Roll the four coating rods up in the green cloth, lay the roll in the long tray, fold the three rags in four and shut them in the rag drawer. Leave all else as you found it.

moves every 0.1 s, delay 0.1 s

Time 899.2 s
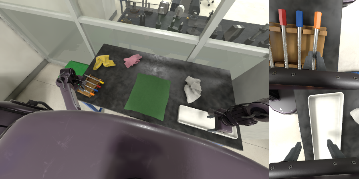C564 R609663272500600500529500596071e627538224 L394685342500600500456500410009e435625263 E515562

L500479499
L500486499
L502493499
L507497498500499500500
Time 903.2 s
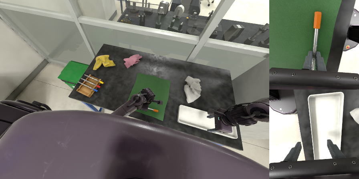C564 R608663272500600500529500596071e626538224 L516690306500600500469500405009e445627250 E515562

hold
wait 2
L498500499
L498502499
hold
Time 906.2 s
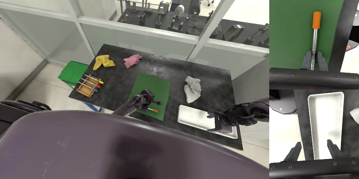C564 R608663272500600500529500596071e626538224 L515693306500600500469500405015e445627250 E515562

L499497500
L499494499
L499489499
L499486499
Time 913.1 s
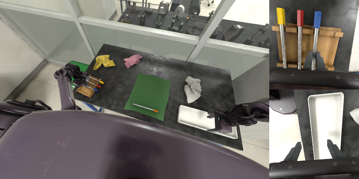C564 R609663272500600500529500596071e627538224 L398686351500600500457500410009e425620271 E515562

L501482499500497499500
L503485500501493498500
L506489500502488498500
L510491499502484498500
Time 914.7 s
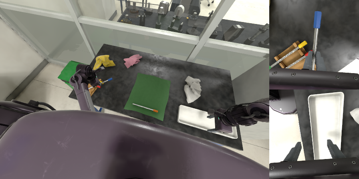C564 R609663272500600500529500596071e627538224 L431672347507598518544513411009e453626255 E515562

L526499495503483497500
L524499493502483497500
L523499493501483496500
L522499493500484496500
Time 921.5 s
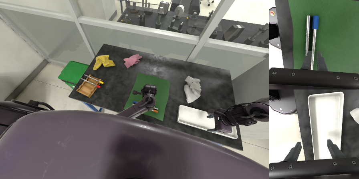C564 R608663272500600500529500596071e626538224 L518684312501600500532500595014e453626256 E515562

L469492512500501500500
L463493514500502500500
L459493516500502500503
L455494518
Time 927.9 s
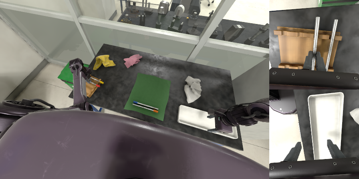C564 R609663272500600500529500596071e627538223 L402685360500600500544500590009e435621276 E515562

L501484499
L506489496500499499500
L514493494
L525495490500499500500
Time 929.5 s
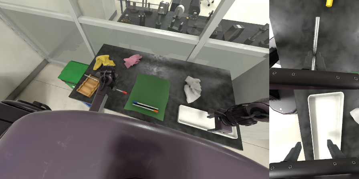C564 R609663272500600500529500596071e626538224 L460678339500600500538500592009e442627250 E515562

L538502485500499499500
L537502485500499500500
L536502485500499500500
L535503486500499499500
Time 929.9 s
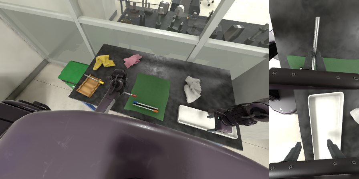C564 R609663272500600500529500596071e626538224 L477679332500600500536500593009e441627249 E515562

L536503486500499499500
L538503485
L539503484500499500500
L540504484500498500500
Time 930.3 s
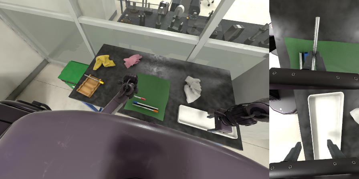C564 R609663272500600500529500596071e626538224 L494681326500600500535500594009e443627252 E515562

L540504485
L537505485500499499500
L532505487
L525506489500499499500
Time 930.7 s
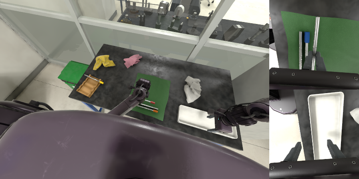C564 R608663272500600500529500596071e626538224 L512683319500600500532500595009e448626255 E515562

L518506492
L509506495
L502507498
L500509499
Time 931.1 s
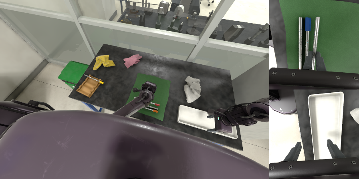C564 R608663272500600500529500596071e626538224 L519687317500600500532500595009e453626256 E515562

L499510499
L499509499
L498508499
L499505500
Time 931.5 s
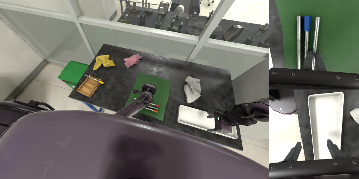C564 R608663272500600500529500596071e626538224 L519692317500600500532500595009e455626255 E515562

L499502500
L499500500
hold
L499499499
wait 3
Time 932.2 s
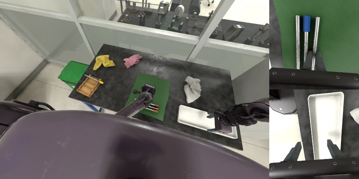C564 R608663272500600500529500596071e626538224 L519693317500600500532500595009e455626254 E515562

L499499499500500500505
hold
L499499500
hold
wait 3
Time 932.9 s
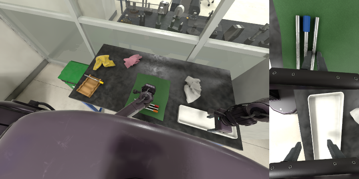C564 R608663272500600500529500596071e626538224 L519692317500600500532500595014e456626255 E515562

hold
L499498499
L499495499
L499490499
L499486500
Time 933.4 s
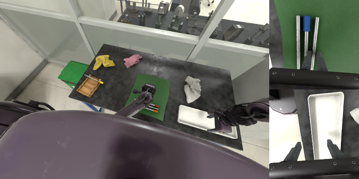C564 R608663272500600500529500596071e626538224 L519691317500600500532500595014e455626255 E515562

L498485500
L497486500500500500503
L492488503500501500500
L486490506
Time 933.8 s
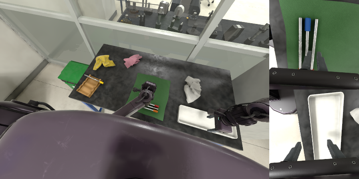C564 R608663272500600500529500596071e626538224 L518685317500600500532500595014e453626256 E515562

L478491509500501500500
L471492512500501500500
L465493515500501500500
L460493518500501500503
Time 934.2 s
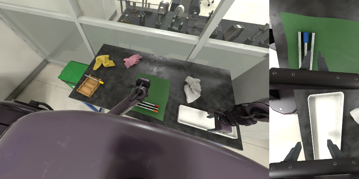C564 R608663272500600500529500596071e626538224 L506681323500600500534500594017e447626255 E515562

L457493519500502500500
L454494520
L453495522500501500500
L452496522500501500503
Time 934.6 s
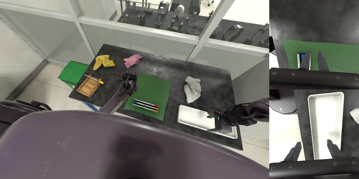C564 R608663272500600500529500596071e626538224 L488679331500600500536500593020e444627254 E515562

L453496521500501500500
L454497521500501500500
L457498520
L459499518500501501500
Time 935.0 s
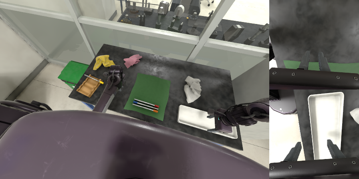C564 R609663272500600500529500596071e626538224 L468677341501600500537500593023e443627254 E515562

L458500518500502501500
L457500520
L455500521501501500500
L452500522501501500500
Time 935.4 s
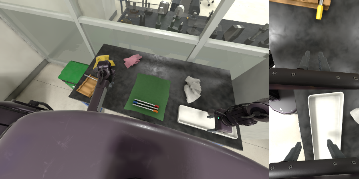C564 R609663272500600500529500596071e626538224 L447677351500600500539500592023e443626261 E515562

L451501522500501500500
L452501522500501500500
L454501521
L456501520501502501500
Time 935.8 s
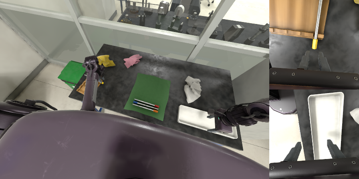C564 R609663272500600500529500596071e627538223 L426678361501600500541500591023e441623272 E515562

L460501518
L465501515500501500500
L472502512500501500500
L479503509
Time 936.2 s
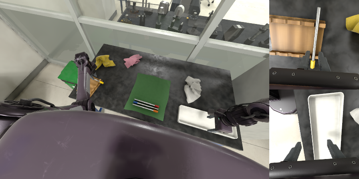C564 R609663272500600500529500596071e627538223 L412679367501600500543500591023e437620279 E515562

L487503505501501500500
L493504502
L497509500
L499513499500500501500
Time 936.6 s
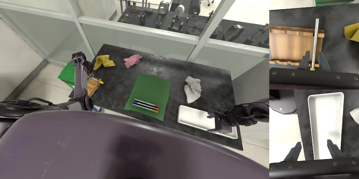C564 R609663272500600500529500596071e627538223 L407681370501600500544499590023e434617283 E515562

L500515499
L500514499
L500510499
L500505499
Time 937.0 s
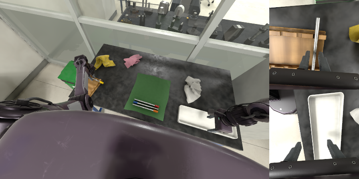C564 R609663272500600500529500596071e627538223 L407688370500600500544500590023e434617284 E515562

L500502499
hold
hold
L500499499500500500494
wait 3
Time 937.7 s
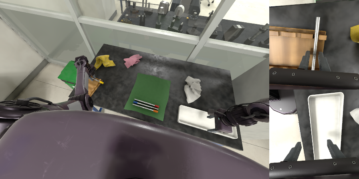C564 R609663272500600500529500596071e627538223 L407689370500600500544500590023e434617285 E515562

L499500499500500500494
L499500499500500500494
L500499499500500499495
L500499499500500499497
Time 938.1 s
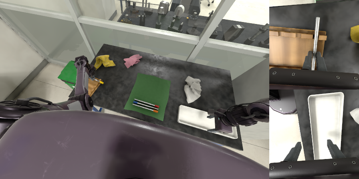C564 R609663272500600500529500596071e627538223 L407689370500600500544500590011e434617285 E515562

L500499499500500500497
hold
hold
hold
L499496499
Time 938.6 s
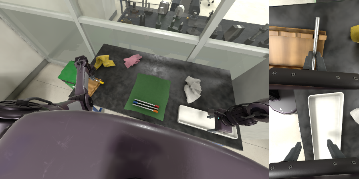C564 R609663272500600500529500596071e627538223 L407689370500600500544500590009e434617285 E515562

L499492499
L500486499
L500481499500501500500
L500480500501503500500
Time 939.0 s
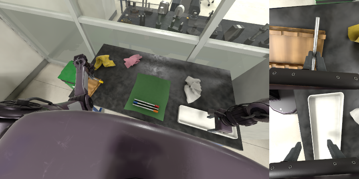C564 R609663272500600500529500596071e627538223 L407683370500600500544500590009e434617284 E515562

L501483499502505500500
L504488498502510501500
L508490498503515501500
L513491497504517501500
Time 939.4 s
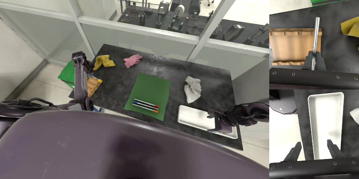C564 R609663272500600500529500596071e627538223 L409678370499600503554498584009e435618282 E515562

L517493495504518501500
L521493495504518501500
L525493494504517501500
L527494493504517501500
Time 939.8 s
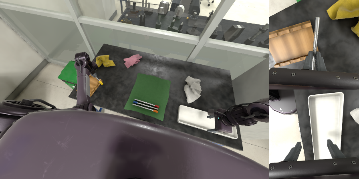C564 R609663272500600500529500596071e627538223 L417675368499600509575494566009e438621275 E515562

L529495492504517500500
L530495492504517500500
L531496492504517501500
L532496492504517501500
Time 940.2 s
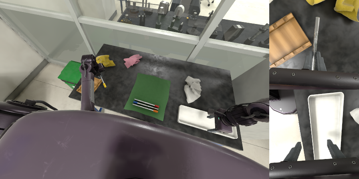C564 R609663272500600500529500596071e627538224 L432673364501599516591492540009e444625266 E515562

L532497492504517501500
L530497492504517501500
L528498492504517501500
L526499493503517501500
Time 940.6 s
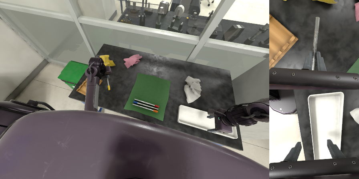C564 R609663272500600500529500596071e626538224 L446672361504597522599493514009e446626259 E515562

L525499493502517502500
L524500492502517503500
L523500491502517503500
L523500491501517503500e494501500
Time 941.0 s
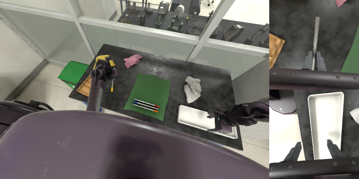C564 R609663272500600500529500596071e626538224 L457672358506597524599497487009e446626255 E515562

L523500490501517504500
L522500490501517504500
L523501489501518504500
L523501489501517504500
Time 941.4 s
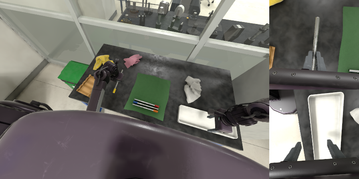C564 R609663272500600500529500596071e626538224 L467672355506597524593503464009e443626255 E515562

L522501489501517504500
L522501489501517504500
L522501488501517504500
L522501488501517503500
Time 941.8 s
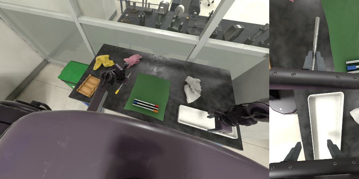C564 R609663272500600500529500596071e626538224 L477673350506597524580510441009e440626255 E515562

L522501488501517503500
L522502488501517504500
L523502488500517504500
L523502487499517503500
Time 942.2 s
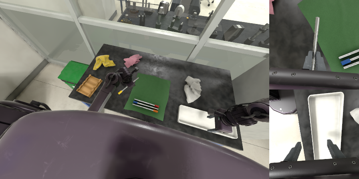C564 R609663272500600500529500596071e626538224 L488674345506597524561515422009e438626257 E515562

L524502485498517503500
L526504483496517503500
L527504482496517503500
L528505481496517503500
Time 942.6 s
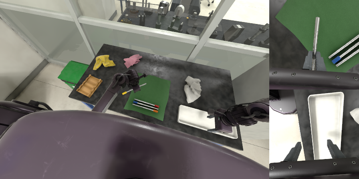C564 R609663272500600500529500596071e626538224 L500676338507598518537514408009e442626259 E515562

L528506480496517503500
L527506480496517503500
L525507480496517503500
L522508482497517502500
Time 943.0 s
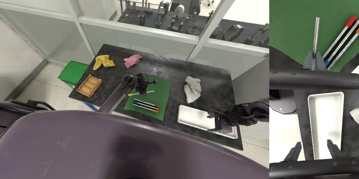C564 R608663272500600500529500596071e626538224 L512679330505599510511509401009e448626261 E515562

L520508483497517502500
L516509486496517503500
L513509489496517503500
L508509492497515503500
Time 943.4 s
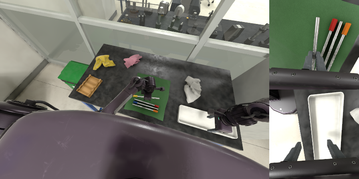C564 R608663272500600500529500596071e626538224 L521683323503600503484504401009e454624265 E515562

L504509495497512502500
L500509498498507501500
L498510499
L498510499
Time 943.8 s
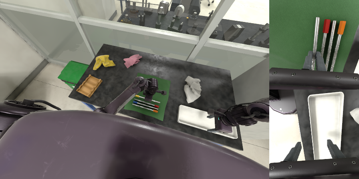C564 R608663272500600500529500596071e626538224 L523688321500600499469499405009e457623268 E515562

L499509499
L499507499
L499504500
L499501500
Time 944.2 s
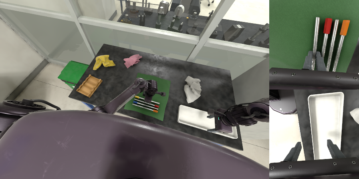C564 R608663272500600500529500596071e626538224 L523692321500600499469500405009e455623270 E515562

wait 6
L499499499500500500505
L499499500
hold
hold
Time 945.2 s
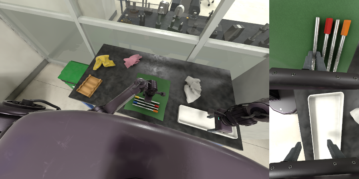C564 R608663272500600500529500596071e626538224 L523692322500600500469500405012e455622271 E515562

hold
hold
hold
hold
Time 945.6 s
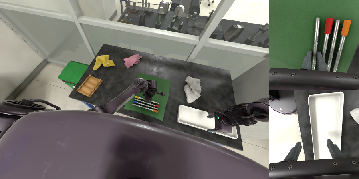C564 R608663272500600500529500596071e626538224 L523692322500600499469500405014e455622271 E515562

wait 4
L498497499
L498494499
L499490499
L500488500500500500508
L499490499
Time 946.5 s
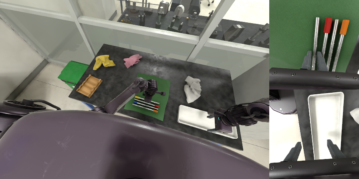C564 R608663272500600500529500596071e626538224 L523690322500600500469500405014e456623270 E515562

L498493498500500500522
L497496496
L496497495501500500527
L495497493
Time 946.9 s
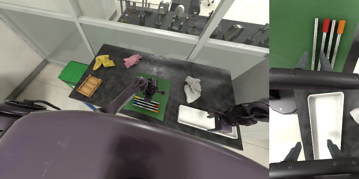C564 R608663272500600500529500596071e626538224 L522687321500600500469500405043e456623267 E515562

L494498491500500500515
L494499490
L495499490500500499514
L495498491
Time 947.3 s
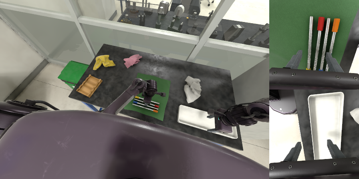C564 R608663272500600500529500596071e626538224 L520686317500600500469500405072e454625263 E515562

L495499492500500500513
L496500495
L498500497
L498501498
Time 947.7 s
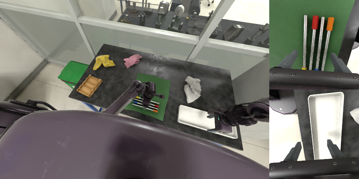C564 R608663272500600500529500596071e626538224 L519686315500600500469500405091e453625261 E515562

L498503499
L499503499
L499502499
hold
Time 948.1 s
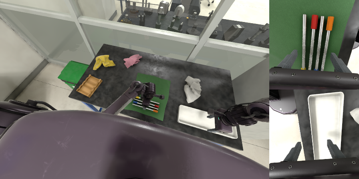C564 R608663272500600500529500596071e626538224 L519687314500600500469500405091e452625261 E515562

hold
hold
L499500499
L499502500
L499504500
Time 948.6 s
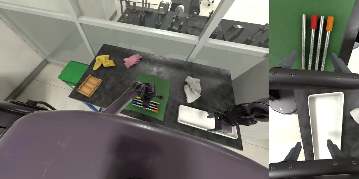C564 R608663272500600500529500596071e626538224 L519688314500600500469500405091e452625262 E515562

L499506499
L499507499
L499506500
L499504500
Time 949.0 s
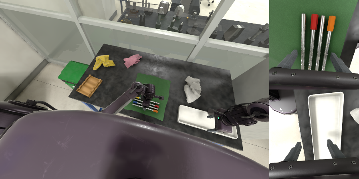C564 R608663272500600500529500596071e626538224 L519691314500600500469500405091e451625264 E515562

L499503499
L499501499
hold
hold
L499499499500501500497
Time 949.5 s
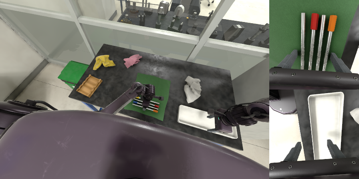C564 R608663272500600500529500596071e626538224 L519692314500600500469500405091e450625264 E515562

L499499499500500500496
hold
hold
hold
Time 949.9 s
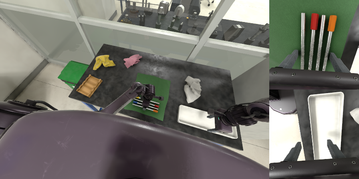C564 R608663272500600500529500596071e626538224 L519692314500600500469500405087e450625264 E515562

hold
L499499499500501500497
hold
L499500500500500500497
hold
